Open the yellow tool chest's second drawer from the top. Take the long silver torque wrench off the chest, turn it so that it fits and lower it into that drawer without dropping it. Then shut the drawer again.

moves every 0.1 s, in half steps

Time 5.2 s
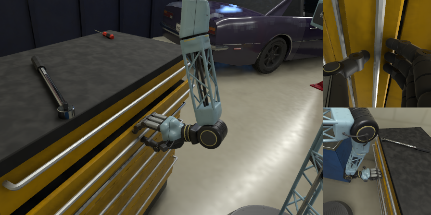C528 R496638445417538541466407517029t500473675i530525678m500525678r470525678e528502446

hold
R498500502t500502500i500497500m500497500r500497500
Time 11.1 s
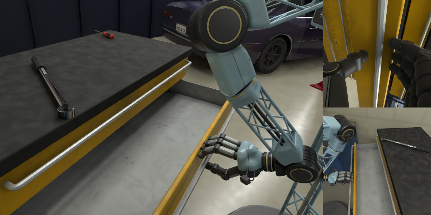C528 R555638416417537541467407517049t500469676i530530678m500541678r470541678e536525401

Rm500491500r500491500
Rm500488499r500488500
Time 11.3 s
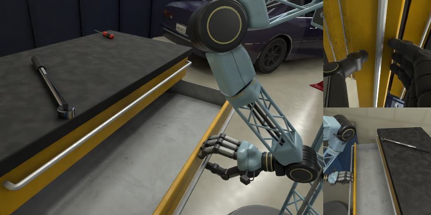C528 R555638416417537541467407517047t500469676i530529678m500540679r470540678e536525401

Rm500489499r500489500
Rm500488499r500489499
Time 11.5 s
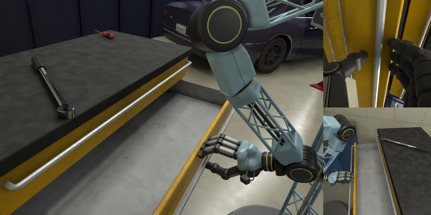C528 R555637416417537541467407516045t500469676i530529678m500537679r470537679e536525401

Rm500488498r500488498
Rm500486498r500487498
Rm500485497r500486497
Rm500484497r500485497
Rm500483496r500484496
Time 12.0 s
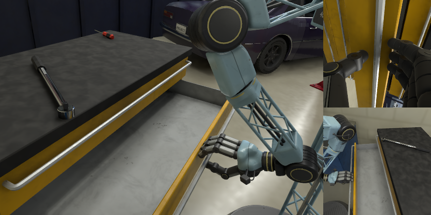C528 R555637416417536542467407516043t500469676i530529678m500535679r470535679e536525401

R502506500m500482496r500483496
Rm500481495r500482496
Rm500481495r500481495
R504508499m500480495r500481495
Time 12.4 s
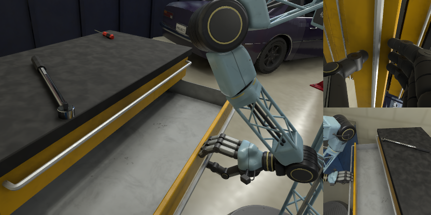C528 R555636416416536542468407516041t500469676i530529678m500534679r470533679e536525400

R510506497m500480494r500480495e502498488
R519502491m500479494r500480494e507496467
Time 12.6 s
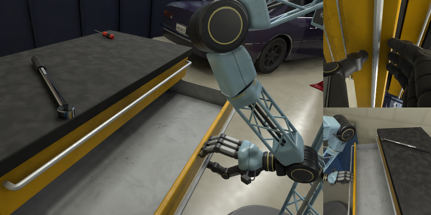C528 R555636415416536542468407515041t500469676i530529678m500533679r470533679e537525399

R534494483497498494500m500479494r500480494e515488435
R543480478499496492500m500493498r500488496e521472406
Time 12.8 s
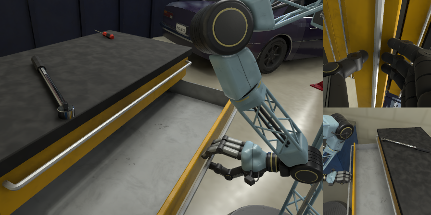C528 R558636414417537541467407516024t500469676i530529678m500516674r470517675e538525393

R545452473500492488500m500509503r500508502e525438377
R539430474499490482500m500514504r500513504e526408375
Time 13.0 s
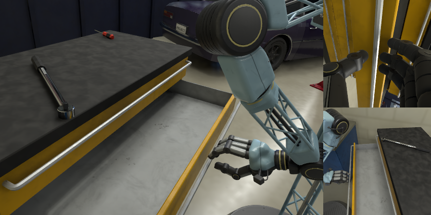C528 R563632411417540538463408515025t500469676i530529678m500517675r470516674e541520381

R514416482501488482500r500512504e504384419
R487410492501488482500r500507502e486374472
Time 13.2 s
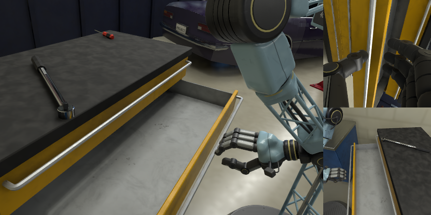C528 R565624409418546534456411513033t500469676i530529678m500526677r470525677e542509371

R468414501501488482500
R460420504502490484500
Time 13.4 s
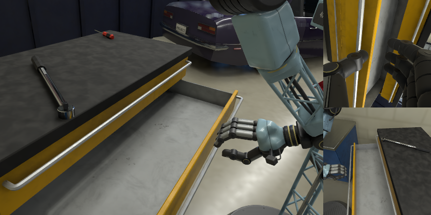C528 R563617408419550531451414511035t500469676i530529678m500527678r470528678e540495371

R456426502502490484500
R448434505502490484500
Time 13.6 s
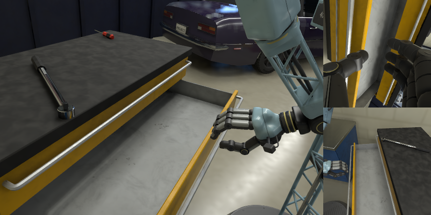C528 R559609409421555529445417509035t500469676i530529678m500528678r470528678e538481374

R441442509502488486500
R439448509502488486500
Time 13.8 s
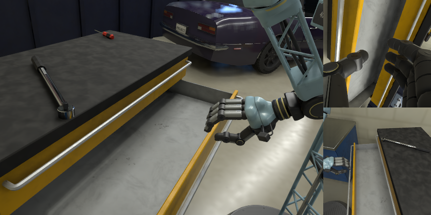C528 R552601409424560525439421505035t500469676i530529678m500528678r470528678e537466378

R435450511502488486500
R431454512500488484500
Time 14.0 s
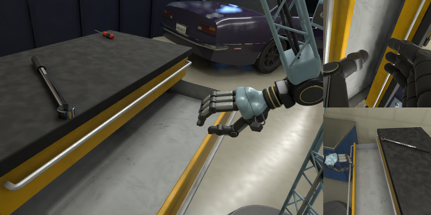C528 R545596410426564522435424502035t500469676i530529678m500528678r470528678e537453383

R427456515500488484500
R423456515502488484500
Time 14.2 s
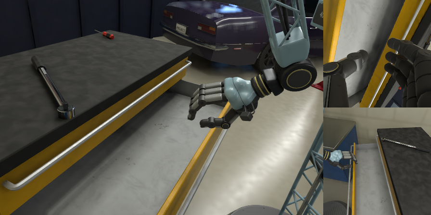C528 R538592412429568519431428499035t500469676i530529678m500528678r470528678e539439390

R421456513501488482500
R415452514501488480500
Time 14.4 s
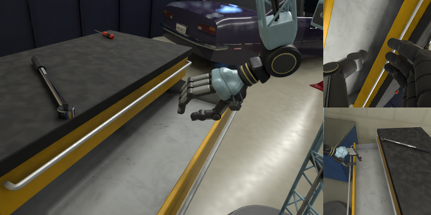C528 R530588413433572517426432495035t500469676i530529678m500528678r470528678e543427396

R408450517501486480500
R404448518501484480500
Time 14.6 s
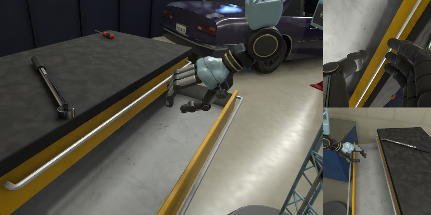C528 R520583415437577514422438491035t500469676i530529678m500528678r470528678e548415402

R400448519501484478500m500501500
R398450519499484478500
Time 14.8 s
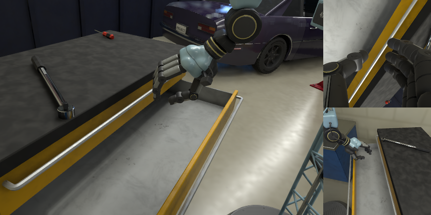C528 R510577417442581511418444486035t500469676i530529678m500528678r470528678e553405408

R398454521499484478500
R396458521501484478500
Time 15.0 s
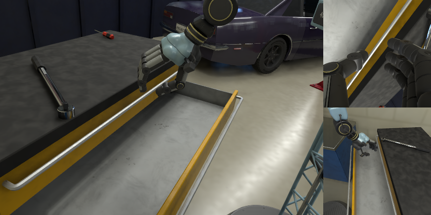C528 R499573419448585507415450481036t500469676i530529678m500529678r470528678e557400413

R394460519501484478500
R394464519501484478500
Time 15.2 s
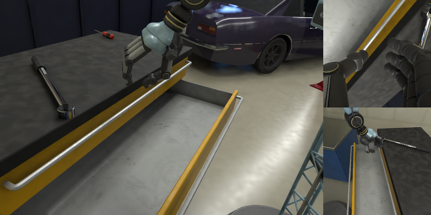C528 R491570420453588506413456477036t500469676i530529678m500529678r470528678e559398415

R394468521501484478500
R392474522501484478500
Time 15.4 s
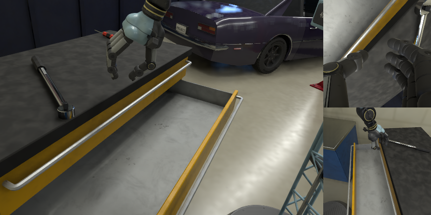C528 R477565423462593503411465470036t500469676i530529678m500529678r470528678e557398418

R392478522501484480500
R390482522501484480500
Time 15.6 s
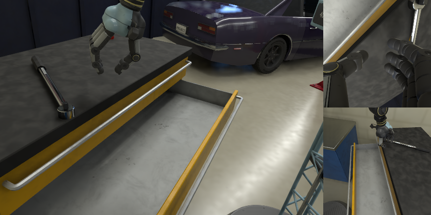C528 R466563426470595502411472465036t500469676i530529678m500529678r470528678e554402421

R390482524501484480500e453560521
R394486523501486480500
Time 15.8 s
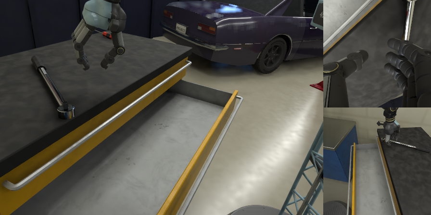C528 R455561428477597501411479460036t500469676i530529678m500529678r470528678e549408423

R400490521501486482500
R408496517502486484500
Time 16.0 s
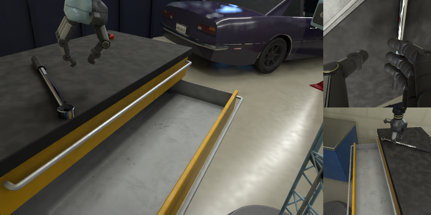C528 R444560430484599500412486455036t500469676i530529678m500529678r470528678e544416425

R416498518500488486500
R422500517500490488500
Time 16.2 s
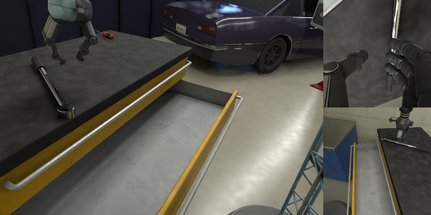C528 R438560432489599500413491452036t500469676i530529678m500529678r470528678e538426427

R429500514501490490500
R439506511501492492500
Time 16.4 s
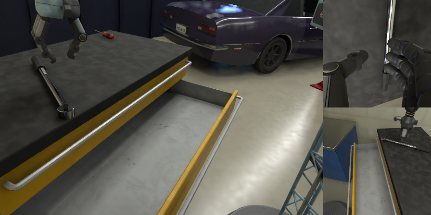C528 R428560434495600500415496448036t500469676i530529678m500529678r470528678e534436428

R447508510501494494500
R449510511501494494500
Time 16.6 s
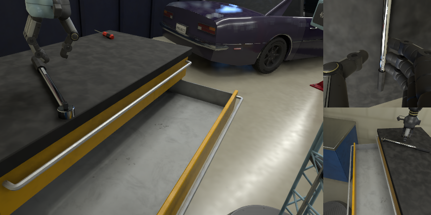C528 R423561435498600500416499446036t500469676i530529678m500529678r470528678e530446429

R451518511499496496500
R453532511
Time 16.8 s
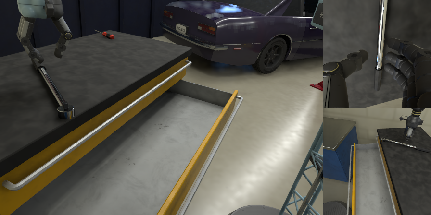C528 R418562437500600500417500445036t500469676i530529678m500529678r470528678e528457431

R467534507
R484528502
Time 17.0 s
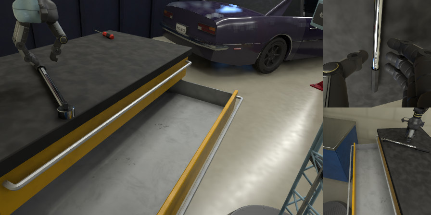C528 R414565438501600500417501444036t500469676i530529678m500529678r470528678e526469432

R496514499
R500506500
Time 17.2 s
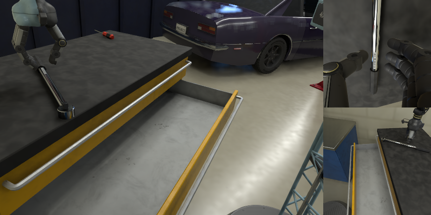C528 R413568438500600500417500445036t500469676i530529678m500529678r470528678e526471432

hold
hold
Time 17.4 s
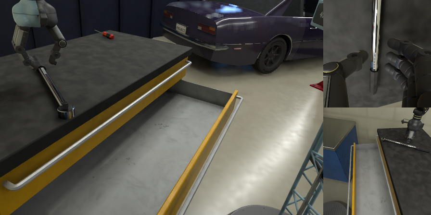C528 R413568438500600500417500445036t500469676i530529678m500529678r470528678e526471432

R502506500
R504514497
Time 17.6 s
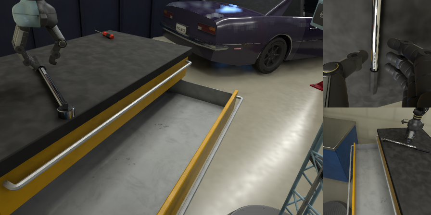C528 R413568438500600500417500445036t500469676i530529678m500529678r470528678e526471432

R505530495
R507542495
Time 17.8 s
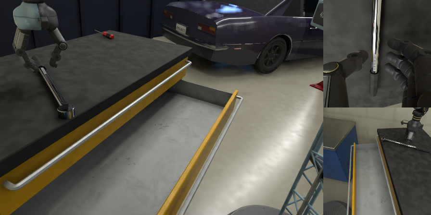C528 R414571437500600500417500445036t500469676i530529678m500529678r470528678e526472431

R508548497
R504546497
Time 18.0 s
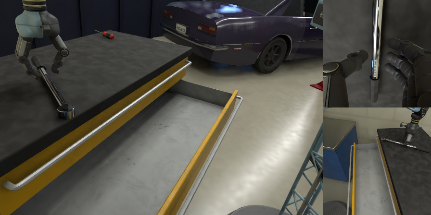C528 R415575437500600500417500445036t500469676i530529678m500529678r470528678e525474431

R502538500
R500532500
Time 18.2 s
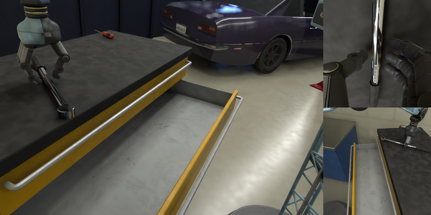C528 R415581437500600500417500445036t500469676i530529678m500529678r470528678e525477431

R498520500
R500516500
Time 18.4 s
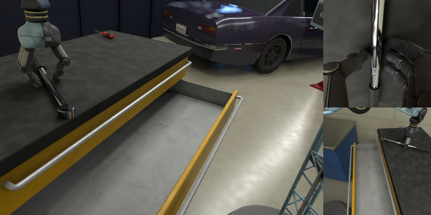C528 R415583437500600500417500445036t500469676i530529678m500529678r470528678e525479431

R500508500
Rt500503500i500496500m500497500r500497500
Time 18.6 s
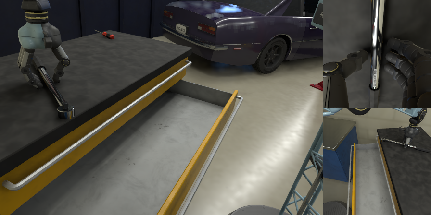C528 R415583437500600500417500445036t500469675i530529678m500529678r470528678e525480431

R500508500t500504500i500495500m500496500r500495500
Rm500496500
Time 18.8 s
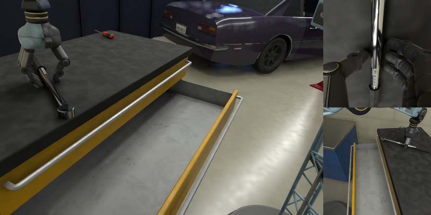C528 R415583437500600500417500445035t500470675i530528678m500528678r470527678e525480431

Rt500504500i500495500m500496500r500495500
Rt500504500i500495500m500496500r500495500
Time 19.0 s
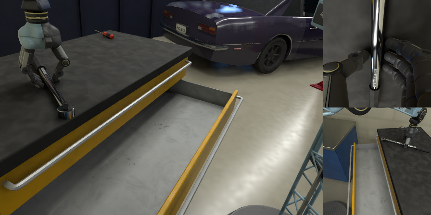C528 R415583437500600500417500445031t500471675i530525678m500525678r470524678e525480431

Rt500504500i500495500m500496500r500495500
Rt500504500i500495500m500496500r500495500
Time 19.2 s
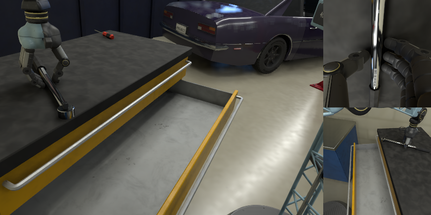C528 R415583437500600500417500445027t500473676i530521678m500522678r470521678e525480431

Rt500504500i500495500m500496500r500495500
Rt500504500i500495500m500496500r500495500
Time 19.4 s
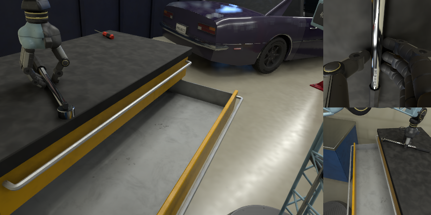C528 R415583437500600500417500445023t500474676i530519678m500520678r470518678e525480431

Rt500504500i500495500m500496500r500495500
Rt500499500i500499500m500496500r500501500
Ri500501500m500496500r500501500
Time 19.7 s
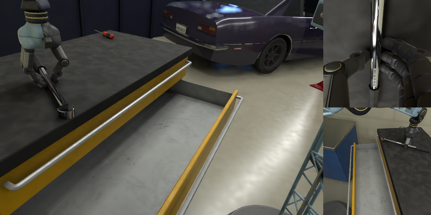C528 R415583437500600500417500445020t500474676i530517678m500517678r470517678e525480431

Rm500495500
Rt500510497i500494498m500496498r500493498
Rt500521492i500488496m500491496r500488496
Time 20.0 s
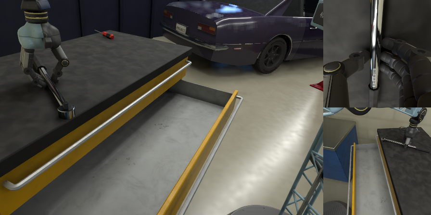C528 R415583437500600500417500445019t500474675i530516678m500515678r470517678e525480431

Rt500530487i500484494m500487494r500484494
hold
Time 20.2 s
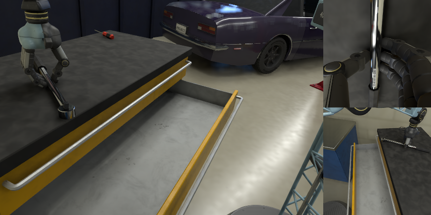C528 R415583437500600500417500445016t500476675i530515677m500515677r470515678e525480431

hold
R500502500t500527488
R500496500
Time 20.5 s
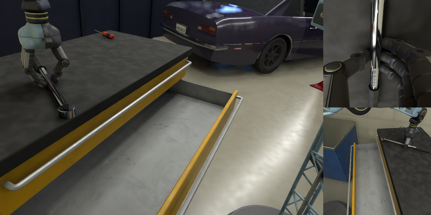C528 R415583437500600500417500445015t500476675i530515677m500515677r470515678e525480431

R500484500
R500468500
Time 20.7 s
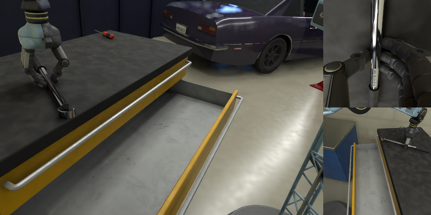C528 R415583437500600500417500445015t500477675i530515678m500515677r470515678e525479431

R500448500
R504434497
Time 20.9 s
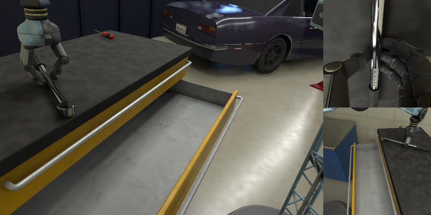C528 R415580437500600500417500445015t500477675i530515678m500515677r470515678e525475431

R513426494
R523434489
